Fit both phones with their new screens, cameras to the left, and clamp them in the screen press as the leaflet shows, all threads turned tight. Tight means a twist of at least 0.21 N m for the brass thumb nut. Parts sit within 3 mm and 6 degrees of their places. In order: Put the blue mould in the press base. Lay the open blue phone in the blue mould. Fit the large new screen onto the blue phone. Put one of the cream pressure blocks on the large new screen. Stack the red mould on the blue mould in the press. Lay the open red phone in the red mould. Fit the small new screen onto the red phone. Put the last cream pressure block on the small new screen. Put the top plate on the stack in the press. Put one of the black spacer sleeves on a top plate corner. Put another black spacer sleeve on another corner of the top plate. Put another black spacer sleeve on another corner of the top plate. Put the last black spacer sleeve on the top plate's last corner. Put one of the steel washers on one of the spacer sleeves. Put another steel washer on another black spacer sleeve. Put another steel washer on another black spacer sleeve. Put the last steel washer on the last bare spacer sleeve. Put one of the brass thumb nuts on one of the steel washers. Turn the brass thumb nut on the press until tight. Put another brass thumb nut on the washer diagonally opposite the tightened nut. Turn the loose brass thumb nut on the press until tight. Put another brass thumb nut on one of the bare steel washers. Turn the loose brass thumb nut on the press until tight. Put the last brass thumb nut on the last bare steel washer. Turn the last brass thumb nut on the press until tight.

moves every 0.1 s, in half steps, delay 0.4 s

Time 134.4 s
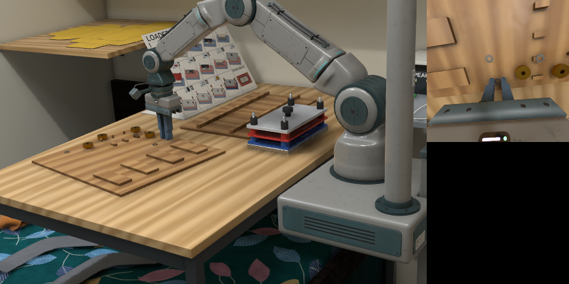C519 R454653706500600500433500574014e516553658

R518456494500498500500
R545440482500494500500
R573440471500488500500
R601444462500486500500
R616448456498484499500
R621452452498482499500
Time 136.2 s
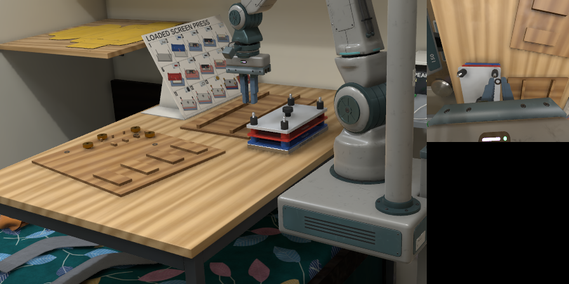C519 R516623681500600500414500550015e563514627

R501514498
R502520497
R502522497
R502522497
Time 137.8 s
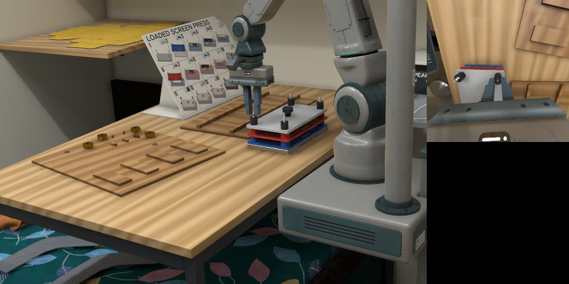C519 R517631680500600500413500550015e561515630

hold
hold
hold
R500498500
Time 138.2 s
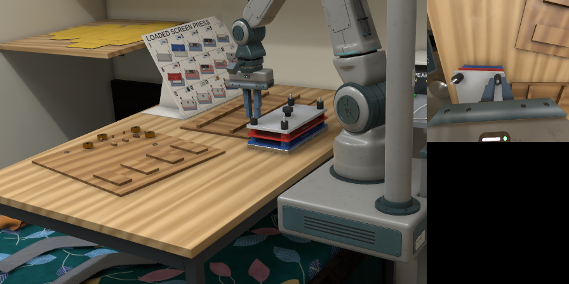C519 R517633681500600500413500550015e560515631

R500480500
R494462501
R474458505500504500500
R446470511500510500500
R417494519500514500500
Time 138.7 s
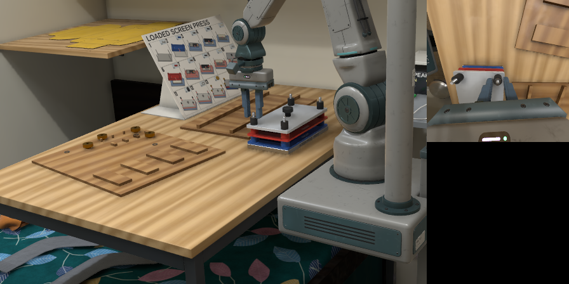C519 R517632681500600500413500550025e561515631

R397516521500516500500
R386530523500518500500e416536549
R382536522500520500500
R382536522502520501500
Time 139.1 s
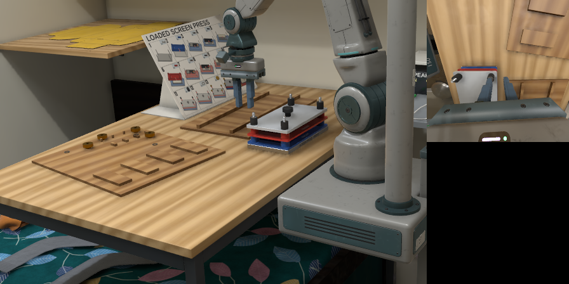C519 R509625682500600500416500554025e560515630

R383538523502520501500
R383536523502520501500
R383536523502520501500
R389536522502518501500
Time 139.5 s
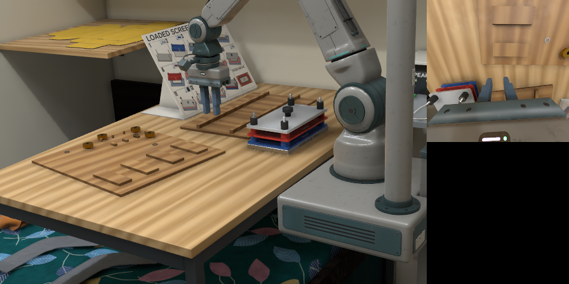C519 R486631687501600499423501564025e544522640

R397534521500516503500
R422524515500514503500
R450516512502510501500
R478506506
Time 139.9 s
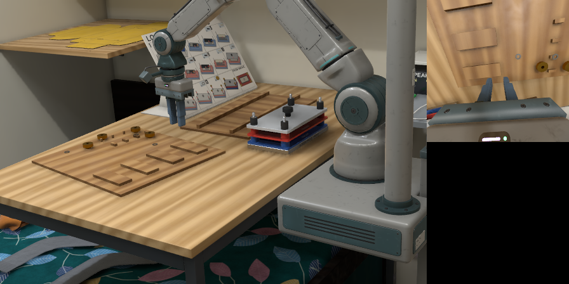C519 R461639691501600500433501575025e527535647

R492502504
R499498502
hold
R500502500
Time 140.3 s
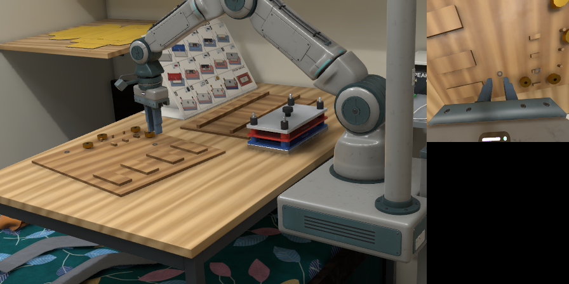C519 R447644694500600500440500580025e515547651

R499516502
R499532502
R499542502
R499540502
R500528503
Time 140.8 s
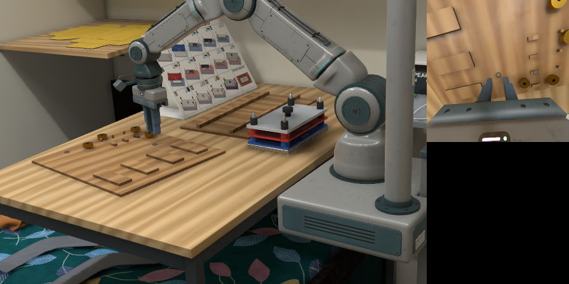C519 R447644694500600500440500580025e514548651

R502518501
R500508500
hold
hold
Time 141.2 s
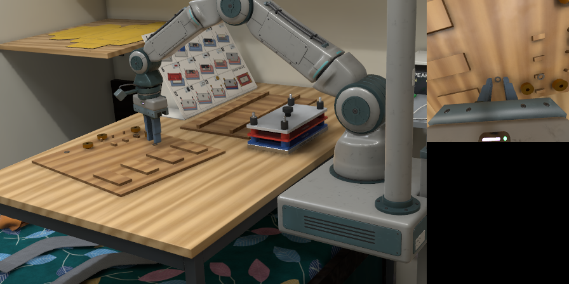C519 R446651695500600500440500580025e512552653

R501504498
R500502500500500500488
hold
hold
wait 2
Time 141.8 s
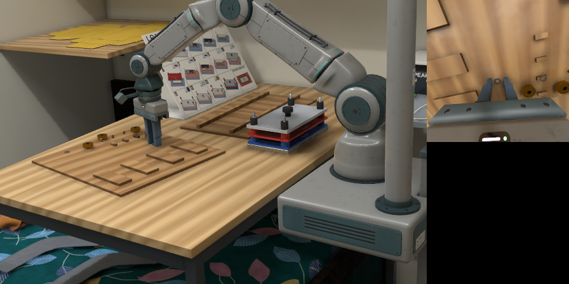C519 R446653695500600500440500580024e512553653

hold
R512484501500504500500
R526466505500512500500
R556454513500526500500
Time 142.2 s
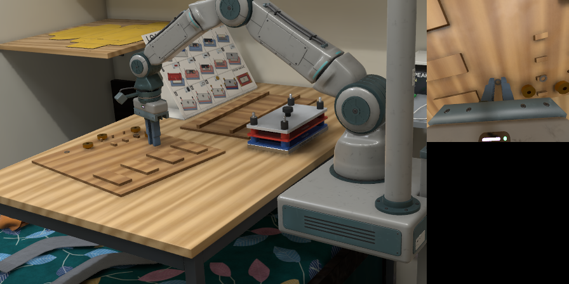C519 R446653695500600500440500580014e512553653

R582456521500538500500
R605462529500546500500
R615466532500552500500
R618468531498554499500
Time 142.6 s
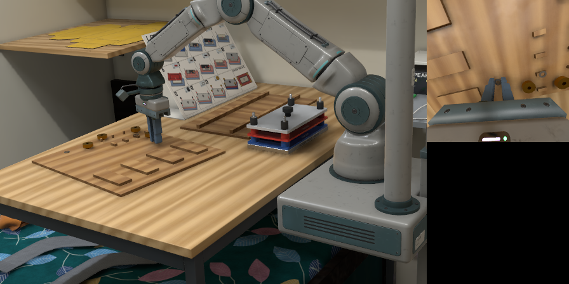C519 R449650696500600500443500582015e514550653

R619468530498554499500e554454483
R619468530500554500500e552458482
R621468531500554500500e554462483
R619468532498554499500
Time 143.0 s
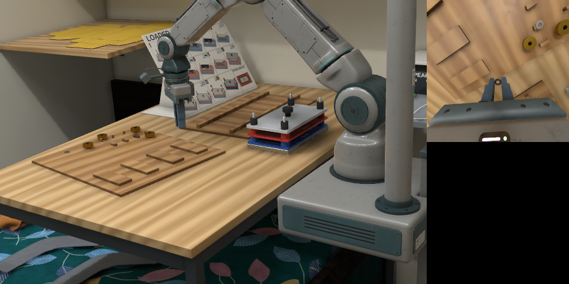C519 R469642701500600500471499596015e525538650

R619468532498554499500
R618468531500554500500
R621468531500556500500
R621468531498556499500
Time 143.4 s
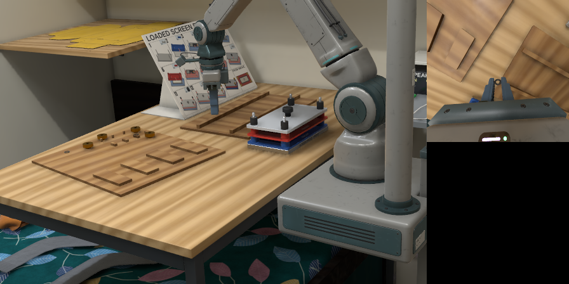C519 R494635707499600500511500599015e537528647

R618470531500554497500
R609474529501550498500
R598480524500544500500
R569490516500530500500
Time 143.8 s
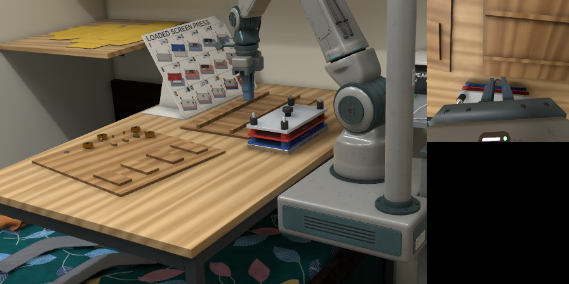C519 R522628714499600500553500585015e550522644

R540500511500518500500
R516502505
R506502502500502497500
R500500500
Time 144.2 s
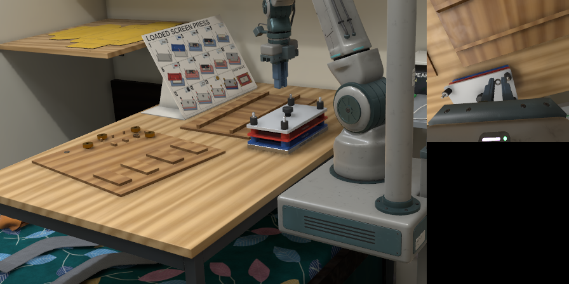C519 R541623719499600500577500564015e555520644

hold
hold
R499508502
R496516505
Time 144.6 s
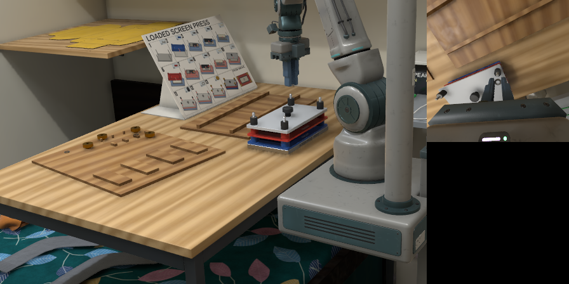C519 R547623721500600500582500558015e556520645

R496522505
R496524505
R499522502
R499520502
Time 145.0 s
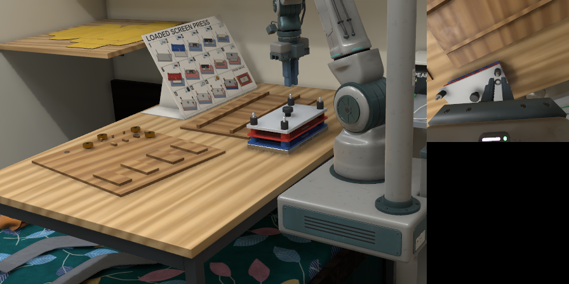C519 R547623721500600500582500558015e555521645

R500514500
R500510500
hold
R500502500
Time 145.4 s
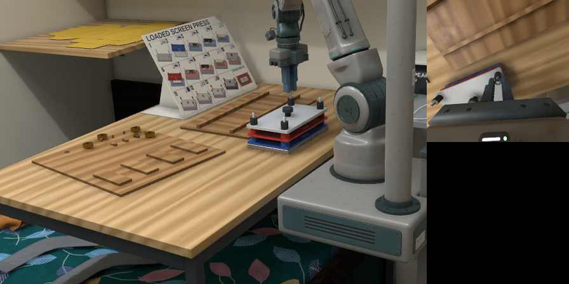C519 R546628722501600500581500558015e554522648

hold
hold
R500506500
R500510500
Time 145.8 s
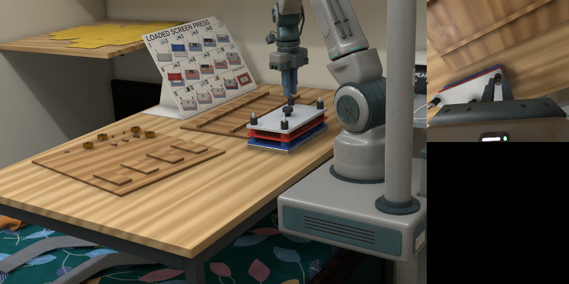C519 R546631722500600500581500558015e553523649

R500514500
R500512500
R500508500
R500502500500500500510
hold
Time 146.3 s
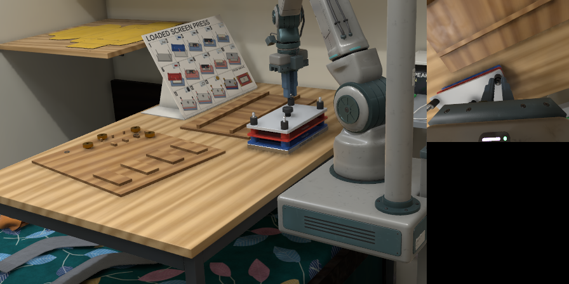C519 R546632722500600500582500558015e553523649

hold
hold
R500496500
R497480500
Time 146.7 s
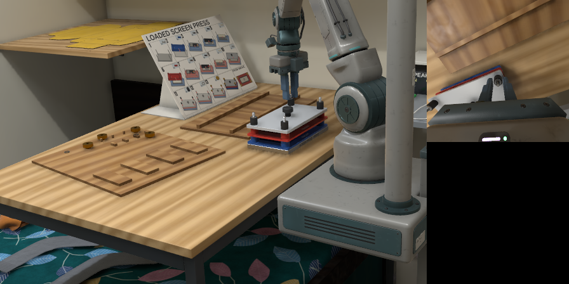C519 R546633722500600500582500558025e553524650

R493462499
R470456497
R442466496500498500500
R410488495500496500500
R389508492500494500500
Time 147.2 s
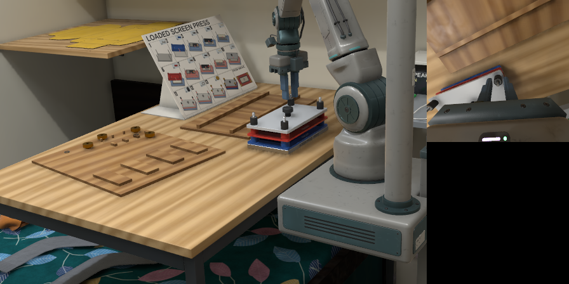C519 R546632722500600500582500558025e553523649

R378518491500494500500
R375520491500494500500
R375520491500494500500
R375520491e435536508
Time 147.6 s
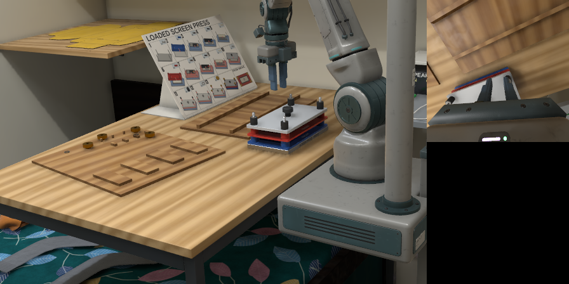C519 R535625721500600500581500559025e551523647

R375520491500496503500e434540507
R375520491500494503500
R375520491500494500500
R375520491500494500500
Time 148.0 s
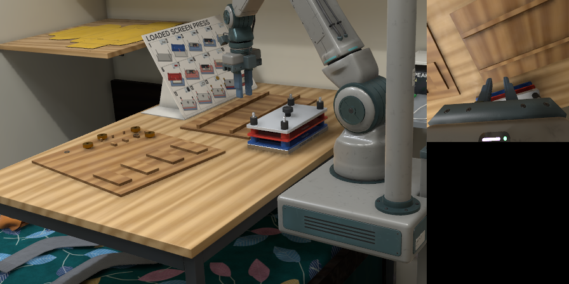C519 R509629719501600500578499562025e539528649

R373522490502494501500
R377520492502494501500
R376520489502494501500
R376520489499494502500
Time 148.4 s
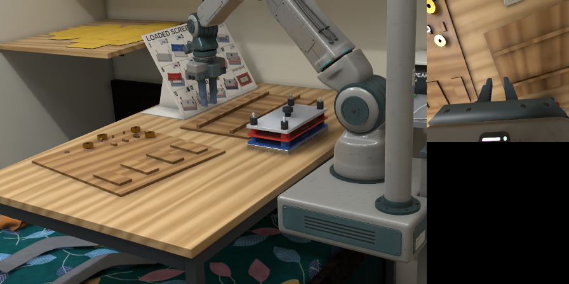C519 R483633718500600500576500565025e526537650

R381520490499496502500
R391518493502496501500
R415514495502496501500
R445508495
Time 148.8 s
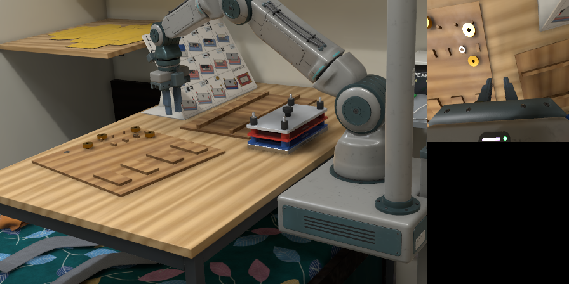C519 R457637716501600500573500568025e512552653

R474504500
hold
hold
hold
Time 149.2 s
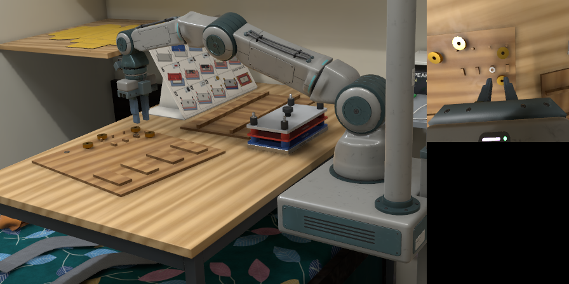C519 R434641714501600500571500571025e502574658

hold
R499516502
R499532502
R500544503
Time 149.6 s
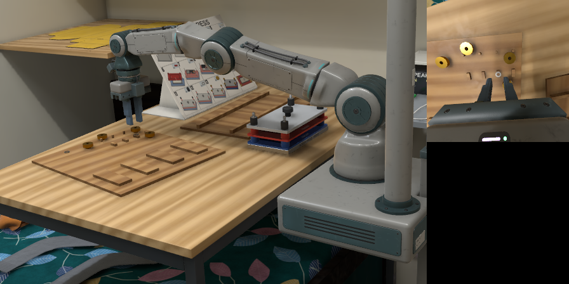C519 R431642714500600500571500571025e501581660

R500540503
R499528502
R500518500
hold
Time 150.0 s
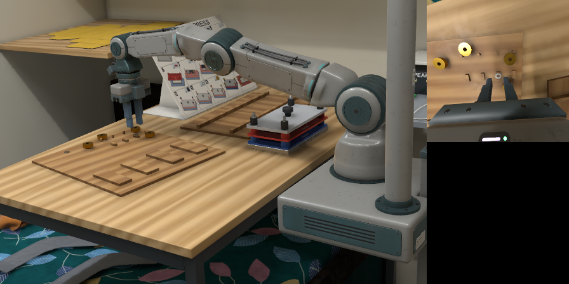C519 R431645714500600500571500571025e500582660

hold
R500500500500498500500
R500500500500498500475
hold
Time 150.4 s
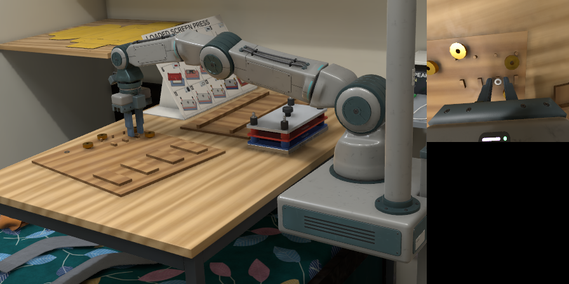C519 R431651715500600500571500571025e500584660

hold
hold
hold
hold
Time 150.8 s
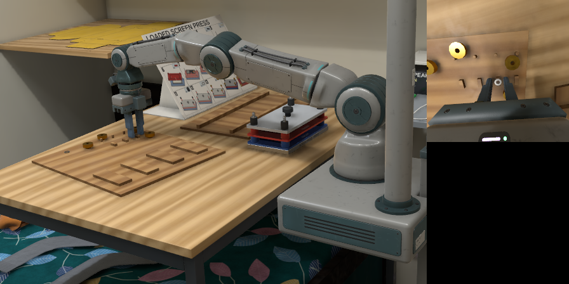C519 R431652714500600500570500571021e500584660

R508482499500502500500
R523464500
R551454499500504500500
R581460497500506500500
R606466494500508500500
R622472494500508500500
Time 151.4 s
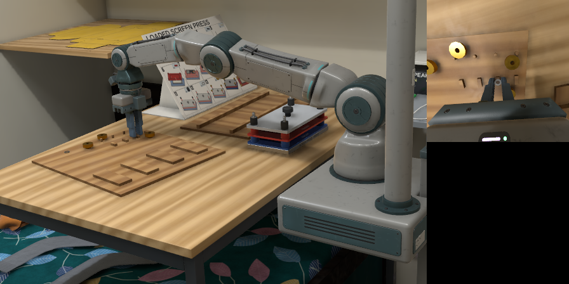C519 R432651714500600500571500571015e500582660

R629478494498508499500e559402470
R630478493498508499500
R630478493498510499500
R630478493498510499500
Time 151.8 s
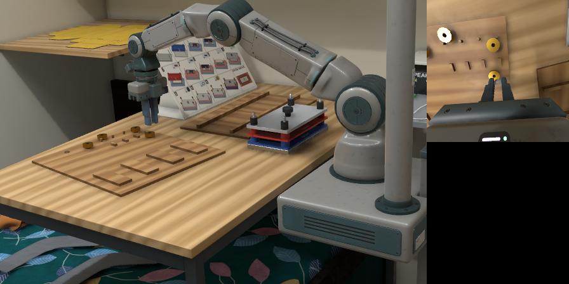C519 R447642714499600500573500568015e508559655

R631478495500508497500
R629478494500508497500
R630478493498510499500
R630478493498510499500
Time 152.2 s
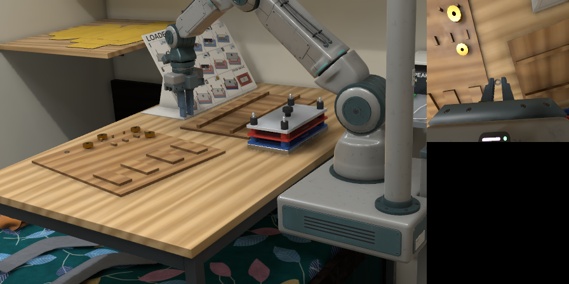C519 R473638712499600500577501564015e521540649

R629478494500508500500
R627478493500508500500
R629478494498508499500
R629478494498510499500
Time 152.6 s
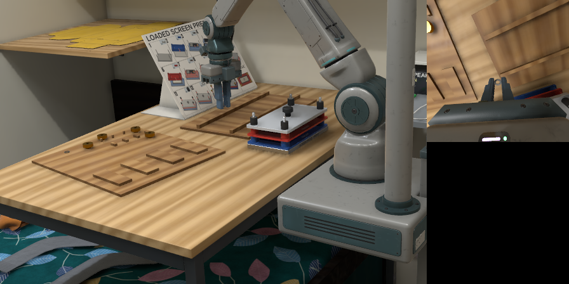C519 R500633711499600500581500558015e536528644

R629478494498510499500
R627478493500508500500
R620482492500508500500
R609488494500508497500
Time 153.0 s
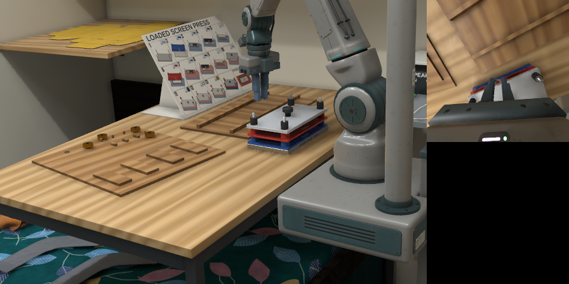C519 R527628709499600500584501554015e550520640

R579496496
R548502497498502499500
R521502499500502500500
hold
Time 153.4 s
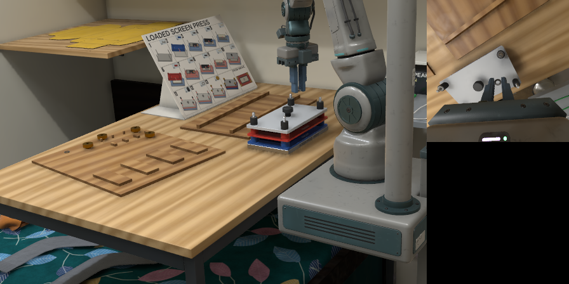C519 R553624708499600500588501548015e562516635

hold
hold
R499508502
R500516503
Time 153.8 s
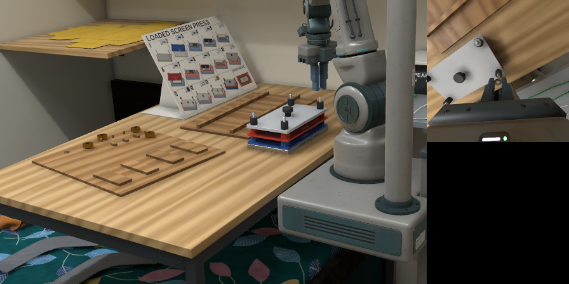C519 R565624707500600500589501546015e565515635

R500520503
R502522501
R500522500
R500518500
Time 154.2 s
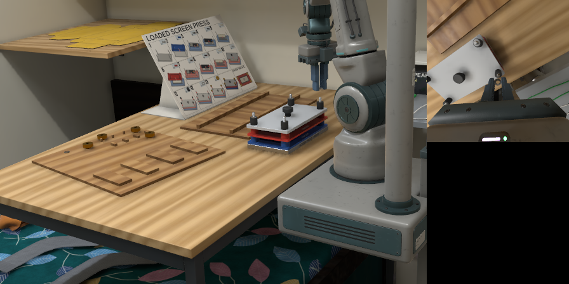C519 R565624707500600500589500546015e565515635

R500514500
R500510500
hold
hold
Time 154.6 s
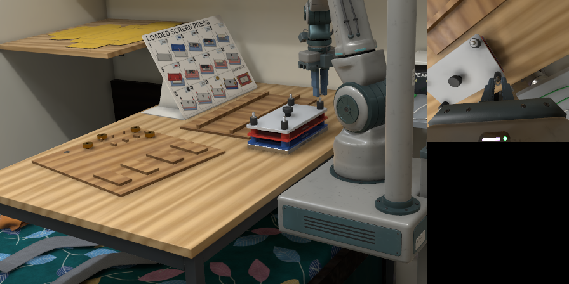C519 R566629707500600500589500546015e564516638

hold
R500508500
R500514500
R500512500
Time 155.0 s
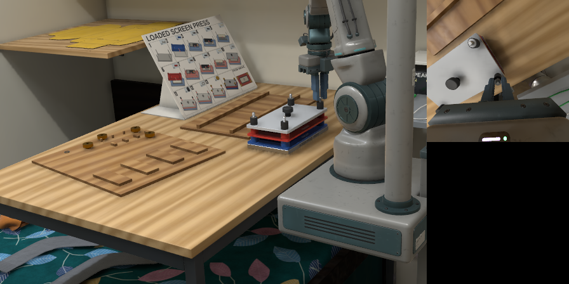C519 R565631707500600500589500545015e563517639

R500504500500500500510
R500502500
hold
hold
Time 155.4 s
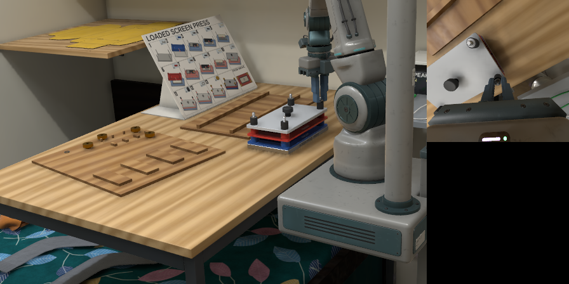C519 R566633707500600500589500545015e562517640

R500496500
R498478499
R493460499
R470456497503496502500
